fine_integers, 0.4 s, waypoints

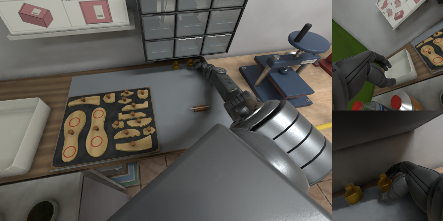R 558 -614 30, 81 33 -49, 49 -84 23, 54, tips 13 6 105, 20 72 105, 6 72 105, -8 34 56, -18 33 50. L 400 338 282, 32 -9 -94, -91 24 -34, 30, tips 13 -18 105, 20 -61 106, 6 -61 106, -8 -34 55, -18 -33 50. Base. Head -40 56. Camera 107 -46 601, 43 -36 -83, -64 -77 0
55843,-61354,2999,-25124,-8550,-15536,5422,1270,555,10477,2035,7226,10519,566,7248,10534,-838,3416,5564,-1809,3251,5009,40043,33839,28227,-17714,23052,-4016,3022,1264,-1819,10478,2032,-6100,10566,563,-6100,10554,-793,-3358,5516,-1774,-3261,4988,0,0,0,-6995,9785

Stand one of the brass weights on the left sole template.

56057,-61233,3017,-25124,-8555,-15542,5326,1270,655,10477,2038,7079,10517,565,7107,10535,-841,3422,5574,-1791,3250,5013,39958,33822,28261,-17710,23048,-4023,3046,1275,-1825,10479,2026,-6168,10549,565,-6105,10551,-793,-3358,5520,-1749,-3267,4958,1,-4,0,-6969,9782
